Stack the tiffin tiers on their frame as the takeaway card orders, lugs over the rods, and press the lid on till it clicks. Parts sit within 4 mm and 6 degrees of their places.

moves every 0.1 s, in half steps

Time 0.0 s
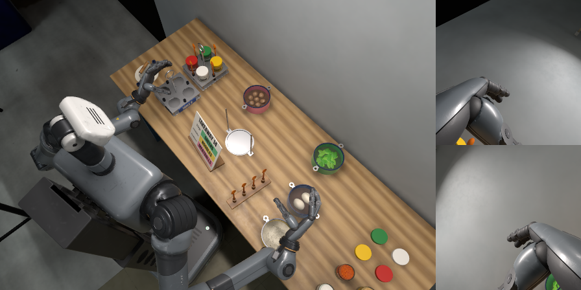C566 R539754319477484596595474518096t517487622i529606624m506607625r482607621e446755241 L426756442599484495502541409096t517513622i529394624m506393625r482393621e316763364

Lr500501500
L500498500t500495502i499506501m500506500r501506500
L500496500t500489502i499511501m500512500r501512500
Li499511501m500512500r501512500
Lt500489500i499512500m500512500r501512500
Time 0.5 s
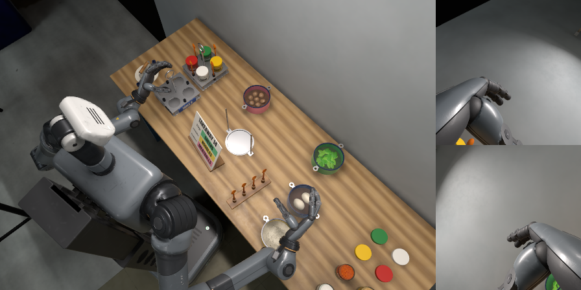C566 R539754319477484596595474518096t517487622i529606624m506607625r482607621e446755241 L426755442599484495502541409083t517504624i528404625m506403625r483404621e316763364

Lt500490500i499512500m500512500r501512500
Lt500490500i499511500m500512500r501512500
Lt500488500i499511500m500512500r501512500
Lt500489500i499512500m500512500r501512500
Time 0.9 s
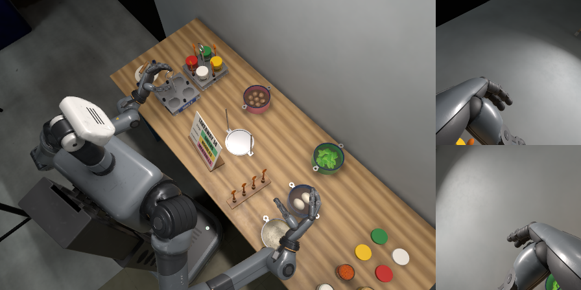C566 R539754319477484596595474518096t517487622i529606624m506607625r482607621e446755241 L426755442599484495502541409061t517493624i527417625m506416625r484417621e316763364

Lt500491500i499512500m500512500r501512500
Lt500491500i499507500m500511500r501507500 B500500497
Lt500491500i499506500m500505500r500505500 B502500487
Lt500499500i500503500m500501500r500503500 B504500469
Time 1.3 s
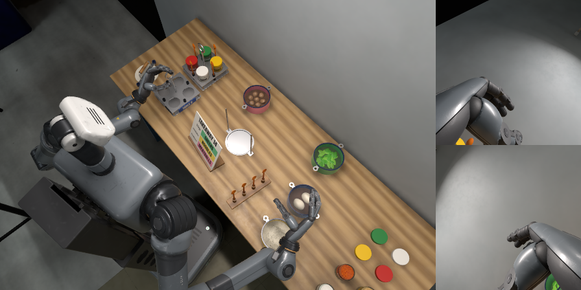C566 R539754318478484596595474517096t517487622i529606624m506607625r482607621e445755240 L428755442598484494501541409033t517480624i526430625m506431625r485429621e316763365

R501500498 L503500500t500491498i499508498m500504499 B506500451
Lt500497500i500501500m500501500 B507500438
Lt500494499i500503500m500502500 B508499433
R499500497 L503500499t500501501i500497501m500499501 B508499433
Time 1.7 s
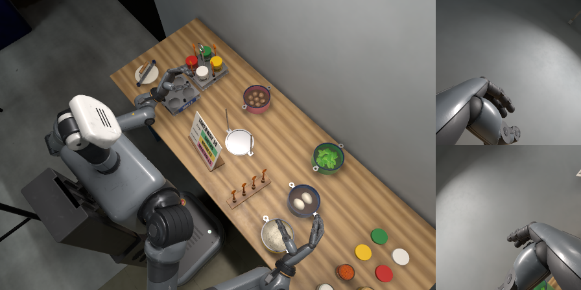C566 R539754297494484598597474501096t517487622i529606624m506607625r482607621e434754236 L450755438596484478486541410025t517475623i525434625m506432624r485431621e327763380

Lt499500500 B508499437
L500500500t500501500 B507500447
B505500462
R501500503 L497500501m500500499 B503500480
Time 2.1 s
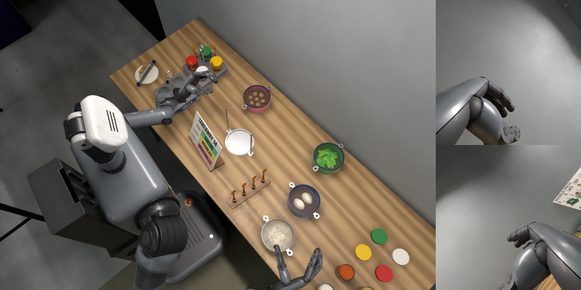C566 R536754276510484598596474486096t517487622i529606624m506607625r482607621e422754234 L471755430591484463472541413026t517475623i525432625m506432625r485432621e341763393

hold
R499500504 L495500503
hold
hold
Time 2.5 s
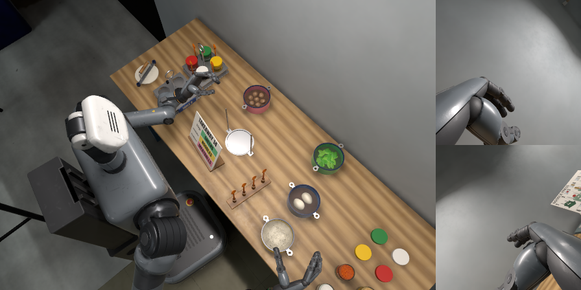C566 R535754276511484598595474485096t517487622i529606624m506607625r482607621e422755234 L472755430591484462471541413027t517475623i525432625m506432624r485432621e341762394

hold
hold
hold
hold
L504502501501500503500
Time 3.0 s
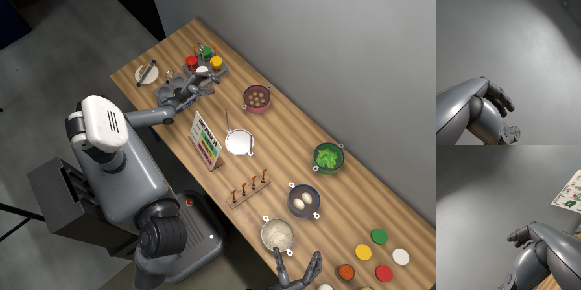C566 R536754276511484598595474485096t517487622i529606624m506607625r482607621e422755234 L472755430591484462471541413027t517475623i525432625m506432624r485432621e341762394

L516504503506500508500
L534508507514500515500e516506520
L549512512521500524500e525508534
L560516516528500530500e533508541
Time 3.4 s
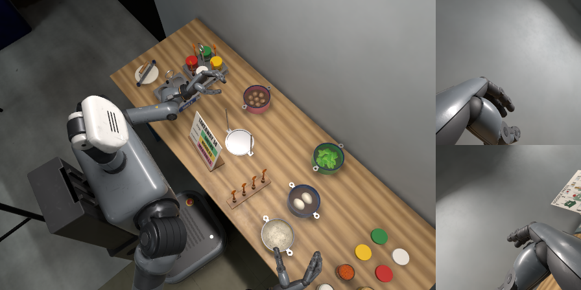C566 R536754276511484598595474485096t517487622i529606624m506607625r482607621e422755234 L480758432592501461465546419027t517475623i525432625m506432624r485432621e345764398

L566518518536502537500e540508545
L570518519543504542500e548506552
L569516521548506546500e553504556
L564514523552508547500e556500559
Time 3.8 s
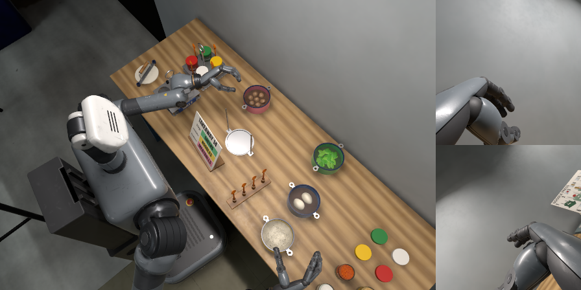C566 R536754276511484598595474485096t517487622i529606624m506607625r482607621e422754234 L494763436584540464446556437027t517475623i525432625m506432624r485432621e355765410

L554508520556514548500e561496558
L542502525556514548500e561490556
L532492525554516546500e560484554
L521488526552518541500e556482548
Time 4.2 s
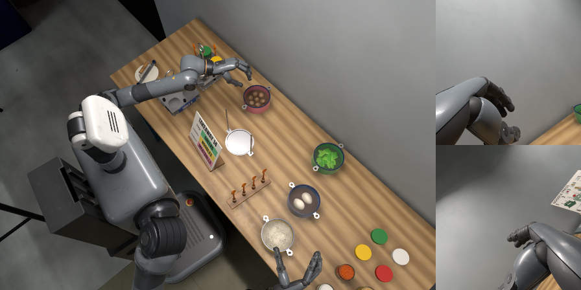C566 R536754276511484598595474485096t517487622i529606624m506607625r482607621e422755234 L502765441564574478424555464027t517475623i525432625m506432624r485432621e368763422

L509484524547520537500e551480544
L501482522540518532500e542480537
L498480518534514526500e537480529
L497482514525512521500e527484522
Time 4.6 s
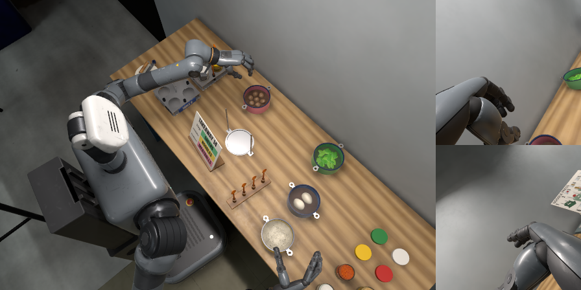C566 R536754276511484598595474485096t517487622i529606624m506607625r482607621e422755234 L502761447541591498409540492027t517475623i525432625m506432624r486432621e377759430

L497488509515508513500e518488515
L497494503506504506500e508496507
hold
hold
L500500500
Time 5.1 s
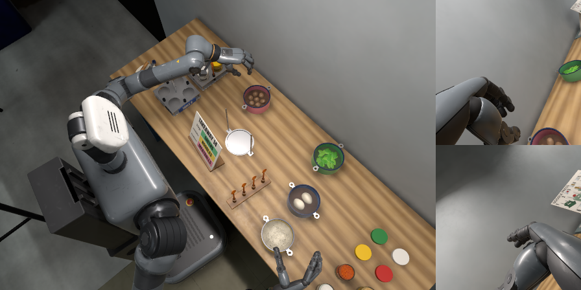C566 R536754276511484598595474485096t517487622i529606624m506607625r482607621e422755234 L501760448537593501407537497027t517475623i525432625m506432624r485432621e379757432

hold
L502510501
L502526501
L502550501502500501500
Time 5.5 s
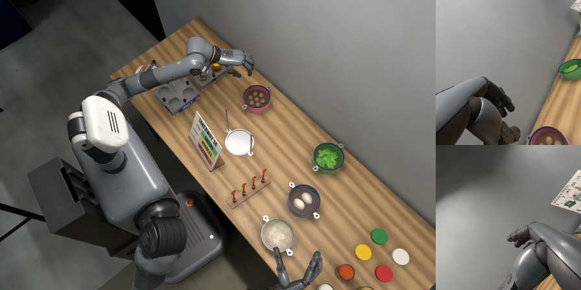C566 R536754276511484598595474485096t517487622i529606624m506607625r482607621e422755234 L501763448537593501407537497027t517475623i525432625m506432624r485432621e379758431

L502576501
L502592501
L502602501
L500602500
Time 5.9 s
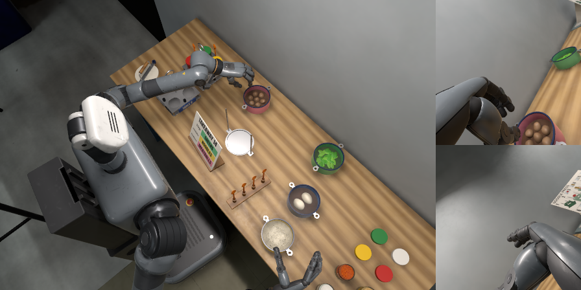C566 R536754276511484598595474485096t517487622i529606624m506607625r482607621e422755234 L502784448536593502407536497027t517475623i525432625m506432624r486432621e377762426

L501598498
L501590498
L500578500
L500566500
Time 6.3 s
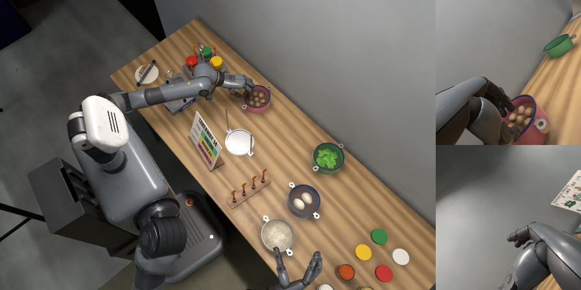C566 R536754276511484598595474485096t517487622i529606624m506607625r482607621e422755234 L502802448536593502407536497027t517475623i525432625m506432624r486432621e377766422

L500552500
L500540500t500496500i499506499m500504500r500505500
L500528500
L500518500t500496500i499505500m500504500r500505500
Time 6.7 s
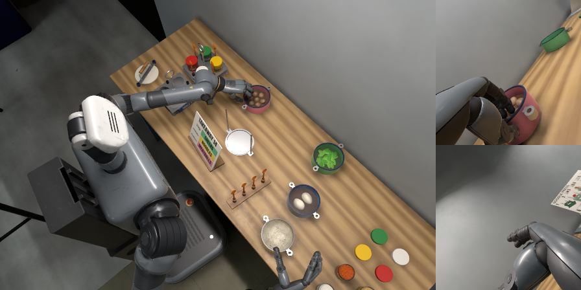C566 R536754276511484598595474485096t517487622i529606624m506607625r482607621e422755234 L502810448536593502407536497021t517472623i525436624m506435624r486435621e378767420

L500510500t500497500i500504500m500504500r500505500
Lt500497500i500504500m500504500r500505500
L500502500t500497500i500505500m500504500r500505500
L502502501t500496500i500504500m500504500r500505500
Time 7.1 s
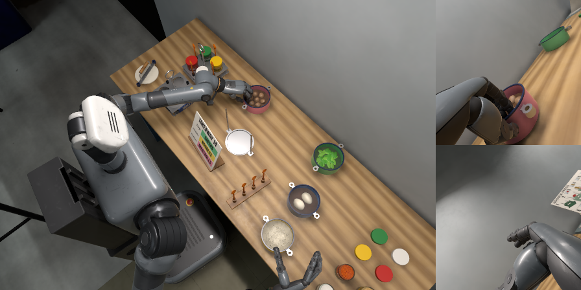C566 R536754276511484598595474485096t517487622i529606624m506607625r482607621e422755234 L502811448536593502407536497013t517469623i525441624m506439624r486441621e378768420

L502504501t500501500i500504500m500504500r500505500
Li500505500m500504500r500506500
Li500505500m500505500r500501499
Li500504500m500505500
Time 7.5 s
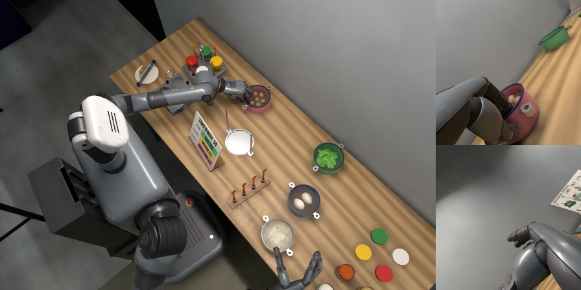C566 R536754276511484598595474485096t517487622i529606624m506607625r482607621e422755234 L502812448536593502407536497008t517470623i524447625m506445624r487445621e378768420

Lm500505500
Lt500491498i500504498m500501499r500501500
Lt501485496i499507497m500502498r500501500
hold
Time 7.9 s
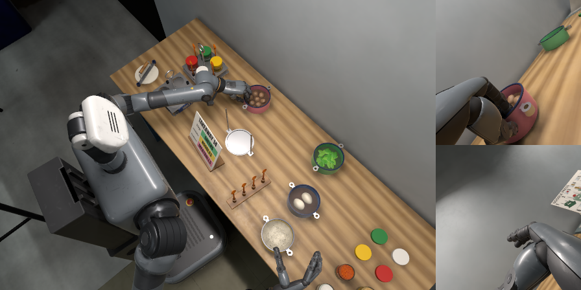C566 R536754276511484598595474485096t517487622i529606624m506607625r482607621e422755234 L502812448536593502407536497002t517467623i524449624m506448623r487444621e378768420

Lt502484495i499509497m500502499r500503499
Lt502483494i499511495m500503499r500504498
Lt502482494i499512495
Lt502481494i499512495m500503499r500504498
Lt502481493i499512495
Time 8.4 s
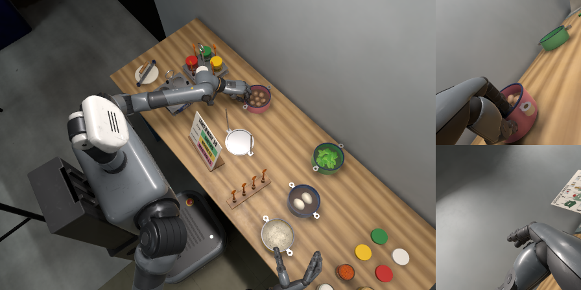C566 R536754276511484598595474485096t517487622i529606624m506607625r482607621e422755234 L502812448536593502407536497000t517465623i524449624m506449623r487444621e378768420

Lt502480493i499513494
Li499514494
Lt502480492m500503498
hold
hold
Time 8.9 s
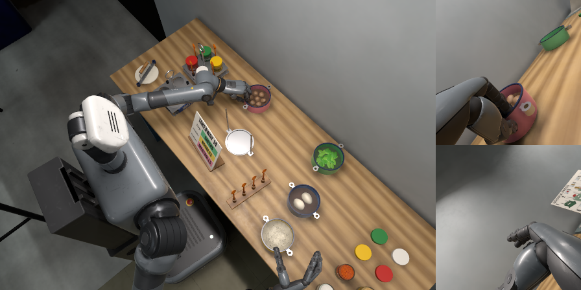C566 R536754276511484598595474485096t517487622i529606624m506607625r482607621e422755234 L502812449536593502407536497000t517465623i524449625m506450623r487444621e378768420

L498498499
hold
hold
hold
L501482498500502500500
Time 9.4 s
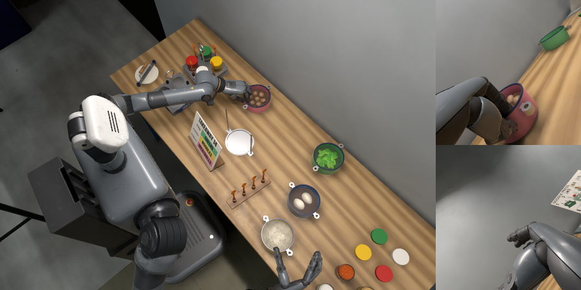C566 R536754276511484598595474485096t517487622i529606624m506607625r482607621e422755234 L502812448536593502407536497000t517465623i524449625m506450623r487444621e378768420

L500462500500504500500
L500440500500514500500t503478492i499515493
L498424499500524500500t503477491i499516492m500504498e496456551
L499426497500532500500t503475490i499517492r500504498
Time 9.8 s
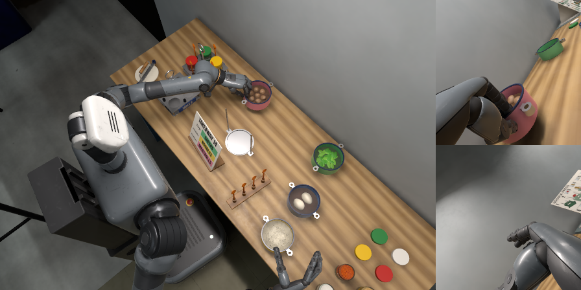C566 R536754276511484598595474485096t517487622i529606624m506607625r482607621e422755234 L502801448535594498406535506000t517465623i524450624m506450623r487444621e377762427

L499434497500536500500
L497438495500538500500
L497438495498540499500
L499440491498540499500
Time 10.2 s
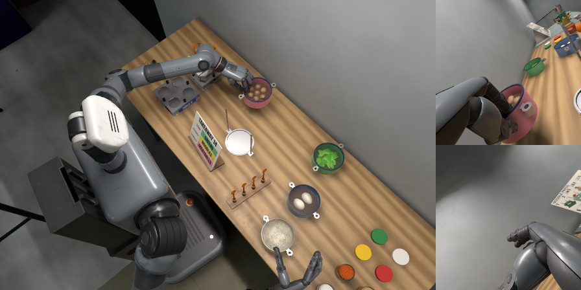C566 R536754276511484598595474485096t517487622i529606624m506607625r482607621e422755234 L501786447532594488412534534000t517465623i524449624m506450623r487444620e380752436

L497440489499540497500
L496440486499540497500
L495444484500538500500
L494448475500538500500
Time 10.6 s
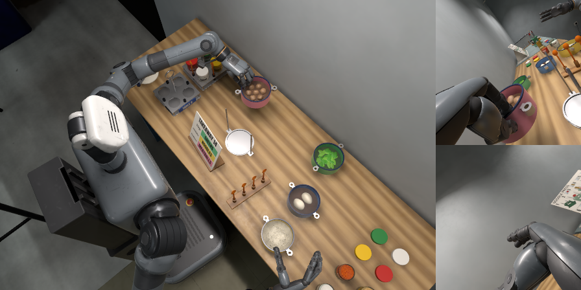C566 R536754276511484598595474485096t517487622i529606624m506607625r482607621e422755234 L500774443528594479426534557000t517465623i524449624m506450623r487444620e387747441

L492452468500538500500
L491456463498538499500
L492458461498540499500
L492458461498538499500
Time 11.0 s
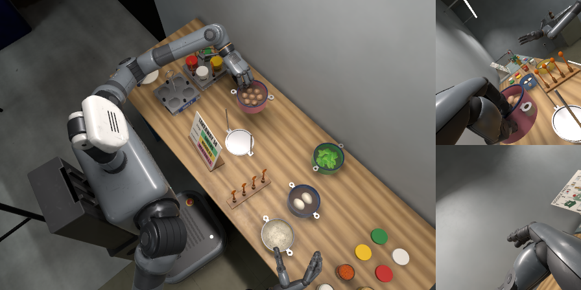C566 R536754276511484598595474485096t517487622i529606624m506607625r482607621e422755234 L498765435520594472445535576000t517465623i524449624m506450623r487444620e394744443

L492458461500538500500
L489456463500538500500
L489456465497538501500
L491454465497538501500
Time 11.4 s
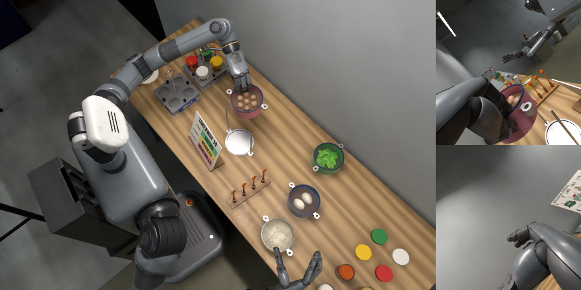C566 R536754276511484598595474485096t517487622i529606624m506607625r482607621e422755234 L496758428513594468465535587000t517465623i524449624m506450623r487444620e402740444

L491456463500538500500
L488464460500536500500
L487478456498534499500
L491508465498528499500
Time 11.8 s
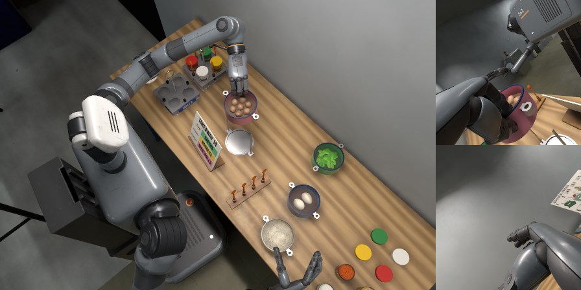C566 R536754276511484598595474485096t517487622i529606624m506607625r482607621e422755234 L493750419503594466490534593000t517465623i524449624m506450623r487444620e410738443

L492538478498520499500
L497544491499512502500
L499532497
L498516499498502499500
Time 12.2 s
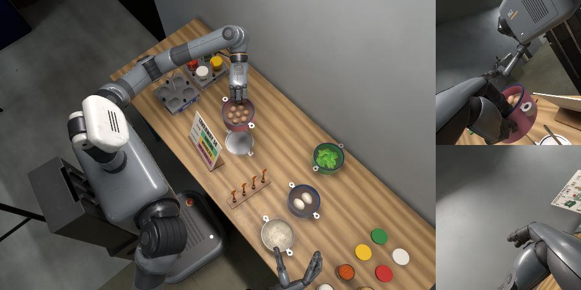C566 R536754276511484598595474485096t517487622i529606624m506607625r482607621e422755234 L493759417499594466499534594000t517465623i524449624m506450623r487444620e412740441

L498504499
hold
hold
L501516498497498501500
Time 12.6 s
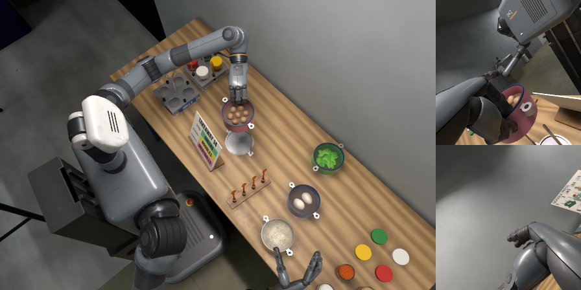C566 R536754276511484598595474485096t517487622i529606624m506607625r482607621e422755234 L493759416500594465500535594000t517465623i524450624m506450623r487444620e412741441

L501534496495498503500
L499542496494500504500
L499536496495500503500
L499528496
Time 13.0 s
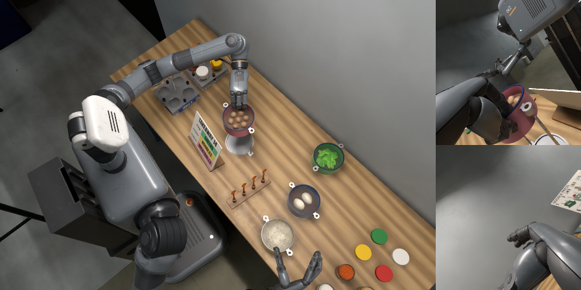C566 R536754276511484598595474485096t517487622i529606624m506607625r482607621e422755234 L492768415497592462498538593000t517465623i524449624m506450623r487444620e412744439

L501520498
L500512500498500499500
L500510500
L500508500
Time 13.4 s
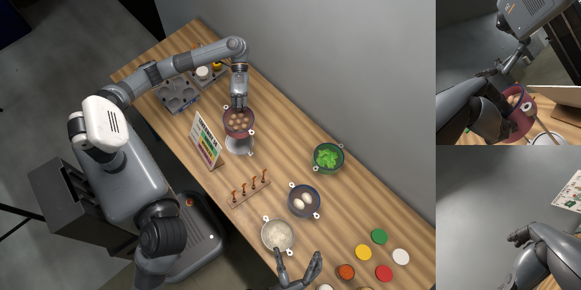C566 R536754276511484598595474485096t517487622i529606624m506607625r482607621e422755234 L493771415497592462498538592000t517465623i524449624m506450623r487444620e412745438

L500510500e499496502
L500508500
L498508499
L498504499
